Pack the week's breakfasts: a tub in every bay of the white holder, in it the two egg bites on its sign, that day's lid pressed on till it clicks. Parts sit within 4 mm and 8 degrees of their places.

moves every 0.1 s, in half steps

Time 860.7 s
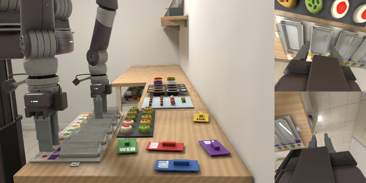C511 R449559396500600500492500400028e451432394 L462573511500600500490500400069e475448503

L504456508500504500500
L511450515500514500500
L531462529500532500500
L550484544500548500481
L567500555500562500500
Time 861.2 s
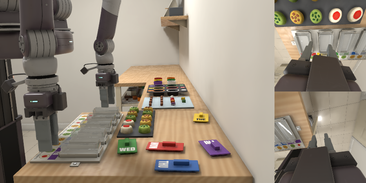C511 R449559396500600500492500400028e451432394 L470564518500600499464499407050e478438513

L574508562503570499500
L577510565503572499500
L575510563503572499500
L577510565501574498500
L577512565501574498500
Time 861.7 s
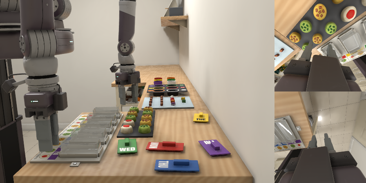C511 R449559396500600500492500400028e451432394 L491567535499600500414499449050e486440533

L575512563501572498500
L573510560501570498500
L567508555501562498500e513518541
Re501500498 L558506547501552498500e502520536
R497498501 L539504531500536500500
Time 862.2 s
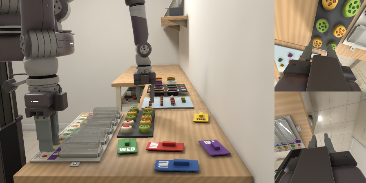C511 R450559396500600500492500400028e450432394 L507570549500600500400500501050e490444546

L521500519501522498500
L508502510501510498500
hold
hold
hold
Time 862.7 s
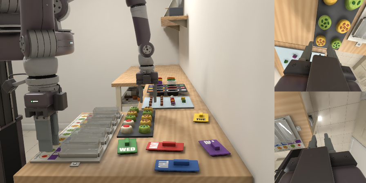C511 R449559396500600500492500400028e451432393 L509570550500600500400500508050e491446548

hold
L497514501500500500497
L496528499500500500496
L496534499500500500497
L498530499
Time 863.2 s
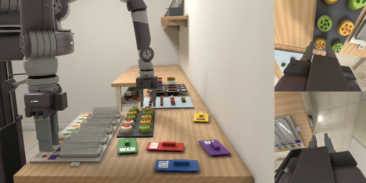C511 R449559396500600500492500400028e451432393 L509576550500600500400500508045e492450547

L497518501
L497506501
hold
L497498501500500500497
hold
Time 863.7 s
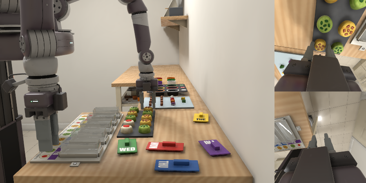C511 R449559396500600500492500400028e451432393 L509578550500600500400500508042e492453547

L499498502500500500497
hold
L499498502498500499497
hold
L497498501500500500500
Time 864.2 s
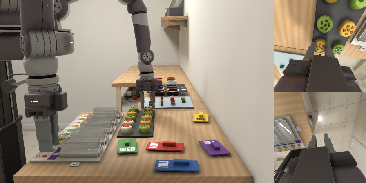C511 R449559396500600500492500400028e451432393 L509578550500600500400500508037e492453548

hold
L499500502500500500497
L499500502500500500496
L499498502500500500508
hold
L497496501
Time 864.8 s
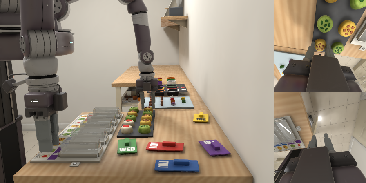C511 R449559396500600500492500400028e451432393 L509578550500600500400500508036e492453548

L496484499
L492468497
L476446493
L452432485
L425442475
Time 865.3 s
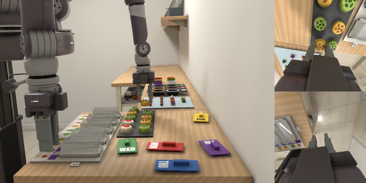C511 R450559396500600500492500400028e451432393 L504568548500600500400500508036e489442546

L405462469
L394480464
L394492464
Re499500502 L397500466e499504466
L405504469
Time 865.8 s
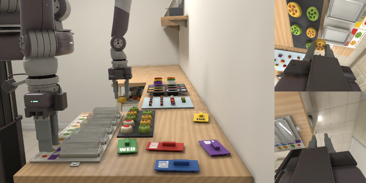C511 R449559396500600500492500400028e451432394 L478562538500600501400500508036e484435538

L430510479
L459516489
L482510495
hold
hold
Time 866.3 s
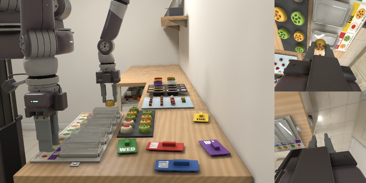C511 R449559396500600500492500400028e451432394 L468565535500600500400500508036e485440534

hold
hold
L496508502500500500506
L494518501
L496528499
L497534501
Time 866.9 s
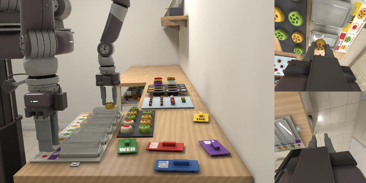C511 R449559396500600500492500400028e451432394 L468569535500600500400499508036e486444533

L499532502
L502528501
L502524501
L502518501
L499510502
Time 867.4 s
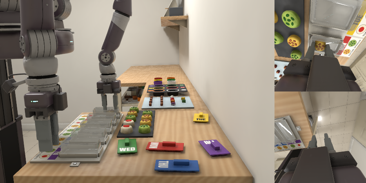C511 R449559396500600500492500400028e451432394 L468576535499600500400499508036e487452533

L499502502498500499510
L499500502500500500504
hold
hold
hold
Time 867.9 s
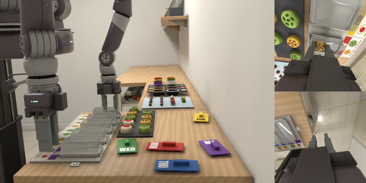C511 R449559396500600500492500400028e451432394 L468577535499600500400499508040e487452533

hold
L497498501
L497494501
L497490501
L499488502
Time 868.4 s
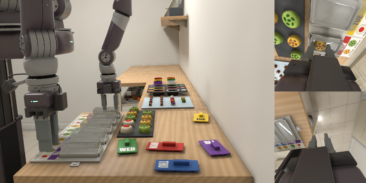C511 R449559396500600500492500400028e451432394 L468575534500600500400500508040e487451533

L499488502
hold
hold
L499498502498500499475
hold
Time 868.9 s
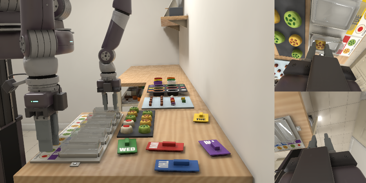C511 R449559396500600500492500400028e451432394 L469574534500600500400500508017e487450533

hold
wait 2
L499504502
L498508503
L496506502
hold
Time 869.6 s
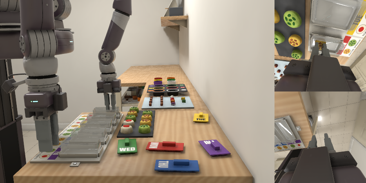C511 R449559396500600500492500400028e451432394 L469575535500600500400500508015e487450534

L500502500
L504502501
L509502501
L510504500
L510502500
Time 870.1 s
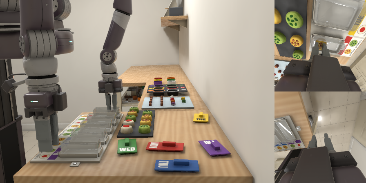C511 R449559396500600500492500400028e451432394 L470575534500600500400500508015e487450534

L509502501
hold
L502504501501500498500
hold
L499502502
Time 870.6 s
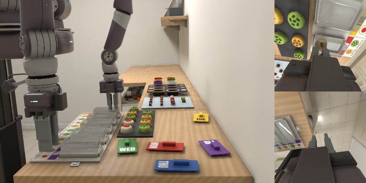C511 R449559396500600500492500400028e451432394 L471575534500600501400500508015e487450533

hold
hold
L499490502
L501476503
L511462512
L526456525
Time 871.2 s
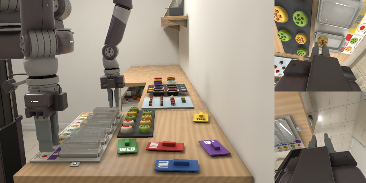C511 R449559396500600500492500400028e451432394 L473569536500600500400500508015e487445534

L551470542
L573490557500500500535
L578502563
L570508557
L547514537
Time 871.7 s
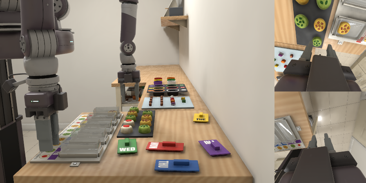C511 R450559396500600500492500400028e451432394 L491568550500600500400500508050e487440548

L524518519
L507512507
hold
hold
hold
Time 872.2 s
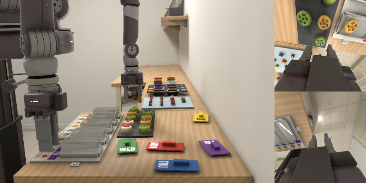C511 R449559396500600500492500400028e450432394 L493570551500600500400500508050e488443550

hold
L498514499500500500497
L497530498500500500496
L498536499
L500532500
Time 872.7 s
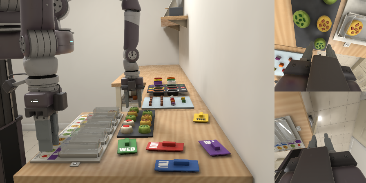C511 R449559396500600500492500400028e451432394 L493577551500600500400500508046e489448550

L500518500
hold
hold
L497498501500500500497
L497500501500500500496
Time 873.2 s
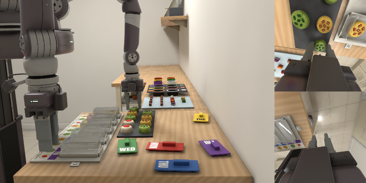C511 R449559396500600500492500400028e450432394 L493578551500600500400500508042e490451550

L499500502500500500497
hold
L499498502500500500497
hold
hold
hold
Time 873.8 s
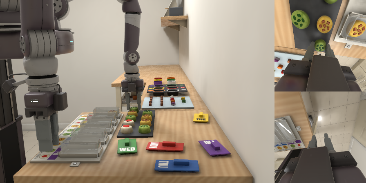C511 R449559396500600500492500400028e451432394 L493578551500600500400500509039e490451550

L497486501
L494472498
L483452493
L466436486
L441440477
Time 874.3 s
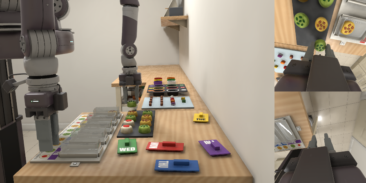C511 R450559396500600500492500400028e451432394 L490569549500600501400500509039e487441549

L420458468
L409476460
L407488459
L411498461
L420504468
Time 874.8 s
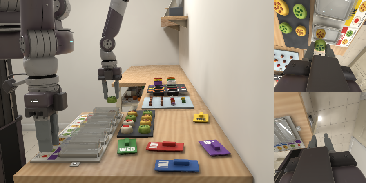C511 R449559396500600500492500400028e451432394 L468563539500600501400500508039e483437539

L443510478
L467514487
L486510495
hold
hold
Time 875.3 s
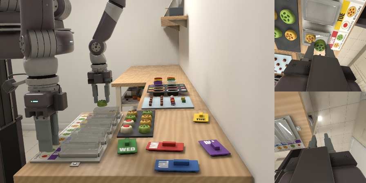C511 R449559396500600500492500400028e451432394 L460565535500600501400500508039e483442533

hold
hold
L497510501498500499496
L497522501
L497532501
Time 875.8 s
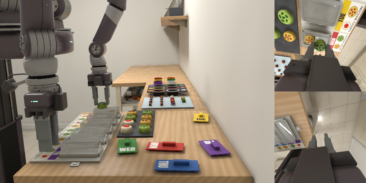C511 R449559396500600500492500400028e451432394 L460568535500600500400500509039e484445534

L499536502
L496532502
L494522501
L494510501
L496502502500500500510
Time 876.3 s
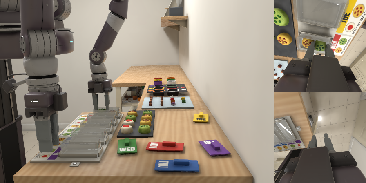C511 R449559396500600500492500400028e451432394 L459575535500600500400500509039e485453533

L496498502500500500505
hold
hold
L499500502500500500472
hold
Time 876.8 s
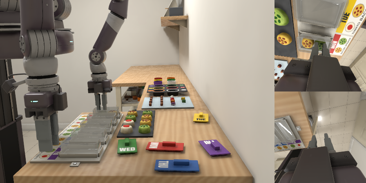C511 R449559396500600500492500400028e451432394 L459575535500600500400500509015e485453533

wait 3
L497502501
L497506501
hold
hold
L496504502
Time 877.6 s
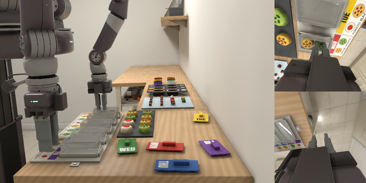C511 R449559396500600500492500400028e451432394 L459575535500600500400500509015e485453533

L491504503
L488504504
Re499500502 L489502502e507510500
L493502503
hold
